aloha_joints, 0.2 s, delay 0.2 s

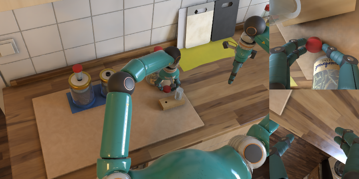R joints 154 98 -88 102 -62 115 -96, 423 -358 200, 0 0 -100, 72 -69 0, 93, tips 0 -56 146, 12 54 146, -12 55 146. L joints 153 20 -113 65 -47 69 144, 543 -123 30, 8 -6 -99, 16 99 -5, 34, tips 0 26 146, 12 -25 147, -12 -24 147. Torso joints 326. Base. Camera -211 270 1021, 61 -19 -77, -27 -96 2
[2.674, 0.355, -1.975, 1.139, -0.826, 1.203, 2.511, 0.27, 0.000, 0.026, 0.146, 0.012, -0.025, 0.147, -0.012, -0.024, 0.147, 2.694, 1.718, -1.533, 1.778, -1.081, 2.009, -1.668, 0.74, 0.000, -0.056, 0.146, 0.012, 0.054, 0.146, -0.012, 0.055, 0.146, 0.326, 0.000, 0.000, 0.000]

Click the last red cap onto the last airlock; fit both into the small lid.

[2.671, 0.355, -1.975, 1.140, -0.826, 1.199, 2.511, 0.13, 0.000, 0.011, 0.141, 0.012, -0.013, 0.143, -0.012, -0.013, 0.143, 2.694, 1.717, -1.533, 1.777, -1.081, 2.009, -1.668, 0.74, 0.000, -0.056, 0.146, 0.012, 0.055, 0.147, -0.012, 0.055, 0.146, 0.326, 0.000, 0.000, 0.000]
